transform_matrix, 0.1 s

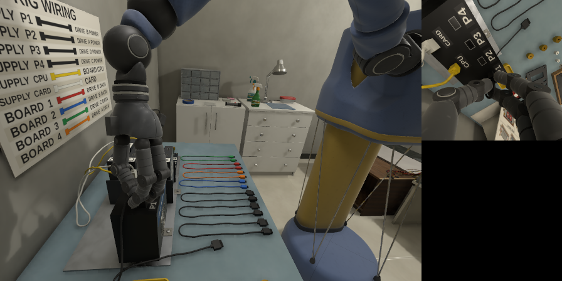R 486 -1005 975, 26 6 -96, 53 83 19, 0, tips 0 -10 175, 15 13 178, -15 3 177. Base. Camera 787 -902 1231, -91 9 -41, 7 100 7
matrix: -0.811 0.525 0.256 0.486 0.556 0.829 0.060 -1.005 -0.181 0.191 -0.965 0.975; gripper: 0.000; thumb: 0.000 -0.010 0.175; index: 0.015 0.013 0.178; middle: -0.015 0.003 0.177
base: 0.000 0.000 0.000

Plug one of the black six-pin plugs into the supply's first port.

matrix: -0.810 0.526 0.258 0.486 0.557 0.829 0.059 -1.003 -0.182 0.192 -0.964 0.968; thumb: 0.000 -0.002 0.172; index: 0.015 0.002 0.174; middle: -0.015 -0.002 0.175
